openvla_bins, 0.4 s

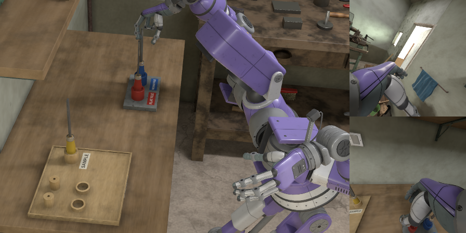R -99 -274 1895, -26 93 26, -88 -34 35, 42, tips 15 18 124, 24 75 125, 6 75 125, -10 40 66. L 154 123 1217, -91 11 39, 28 -52 81, 96, tips 15 12 123, 21 -106 124, 4 -106 125, -13 -107 122. Base. Camera 1291, 6 -79 -61

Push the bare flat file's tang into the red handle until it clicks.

done
